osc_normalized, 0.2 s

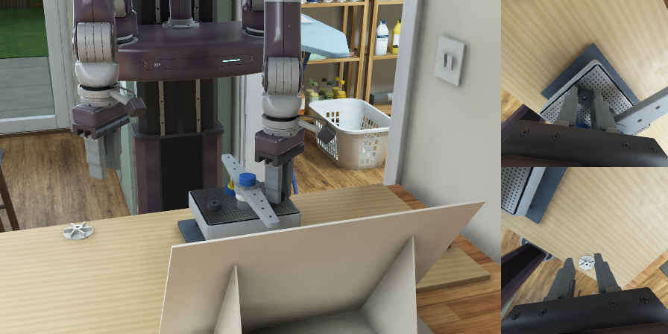R 432 -242 1056, -1 0 -100, 73 -68 -1, 34. L 495 66 995, 2 0 -100, 62 -79 1, 25. Base. Camera 1502 -314 1519, -87 28 -40, 30 95 2

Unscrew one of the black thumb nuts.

[0.000, 0.000, 0.000, 0.000, 0.000, 0.000, 0.28, 0.000, 0.000, 0.000, -0.003, 0.002, 0.655, 1.00, 0.000, 0.000, 0.000]
